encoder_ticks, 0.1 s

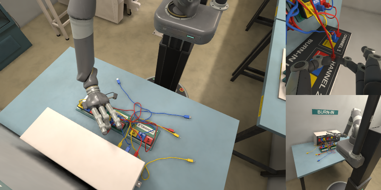R joints 41 68 9 97 -72 -76 23, 665 -82 169, 62 72 -30, 0 39 92, 7, tips 0 -17 157, 30 95 177, 0 13 161, -30 95 176. Torso joints 969. Base. Camera 778 135 839, -44 -20 -87, -43 90 1
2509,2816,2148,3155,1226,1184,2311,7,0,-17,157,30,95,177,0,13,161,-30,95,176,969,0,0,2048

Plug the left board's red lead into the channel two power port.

2507,2845,2147,3131,1226,1184,2305,0,0,-7,152,30,95,176,0,-2,153,-30,96,175,969,0,0,2048
